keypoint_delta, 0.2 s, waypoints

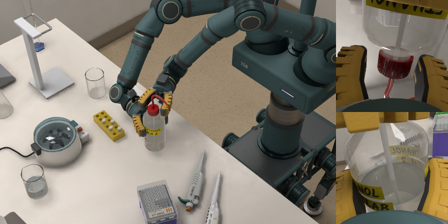R -75 1378 1278, 61 0 -79, -79 0 -61, 66. L -76 1296 1282, -39 9 -92, 92 0 -39, 54. Camera 2375, -2 72 70, 100 2 0

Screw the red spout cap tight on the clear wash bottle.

R500500500497500497504499502 L492500498479500512551500476
